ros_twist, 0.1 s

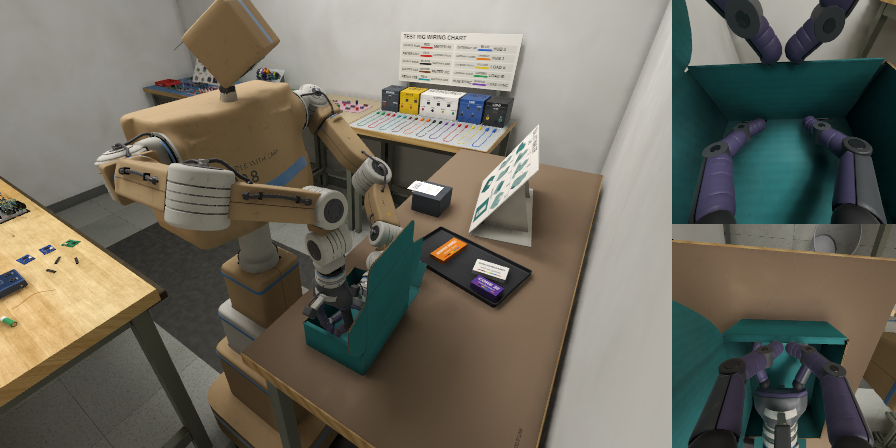R 415 -144 98, 0 0 -100, -100 -4 0, 1, tips 0 -9 146, 0 9 147. L 416 -129 15, 4 -88 -47, -100 -5 0, 43, tips 0 30 146, 0 -29 147. Base. Camera 751 -546 719, -52 66 -55, 80 59 -5

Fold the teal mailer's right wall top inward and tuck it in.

right_twist: {linear: {x: -0.004, y: 0.002, z: -0.065}, angular: {x: 0.00, y: 0.00, z: 0.00}}
right_gripper: {position: 0.000}
right_thumb: {thumb_x: 0.000, thumb_y: -0.014, thumb_z: 0.000}
right_index: {index_x: 0.000, index_y: 0.000, index_z: 0.000}
left_twist: {linear: {x: -0.007, y: 0.002, z: 0.005}, angular: {x: 0.00, y: 0.00, z: 0.00}}
left_gripper: {position: 0.044}
left_thumb: {thumb_x: 0.000, thumb_y: 0.000, thumb_z: 0.000}
left_index: {index_x: 0.000, index_y: 0.000, index_z: 0.000}
cmd_vel: {linear: {x: 0.000, y: 0.000}, angular: {z: 0.00}}
